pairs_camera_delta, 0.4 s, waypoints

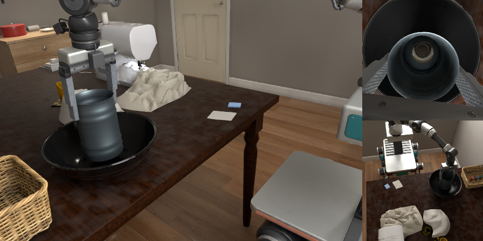R -233 -38 761, -4 85 52, 63 -38 67, 112. Camera 472, -6 -89 -45

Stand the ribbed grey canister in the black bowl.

position x=+1 y=+23 z=+12 rotation rx=+0.0 ry=-0.1 rz=+0.1 grip=-9
